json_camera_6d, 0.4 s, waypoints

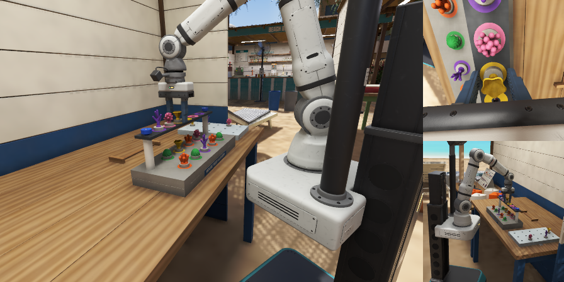R -115 -77 728, 2 95 31, -91 -11 39, 43. Base. Camera 314, -2 -95 -31
{"arm": {"position": [-0.115, -0.077, 0.728], "rotation": [-0.403, 0.289, -0.868, -0.915, -0.107, 0.389], "gripper": 0.043}, "base": [0.000, 0.000, 0.000]}

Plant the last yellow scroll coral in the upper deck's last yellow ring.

{"arm": {"position": [-0.116, -0.140, 0.718], "rotation": [-0.403, 0.290, -0.868, -0.915, -0.107, 0.389], "gripper": 0.043}, "base": [0.000, 0.000, 0.000]}
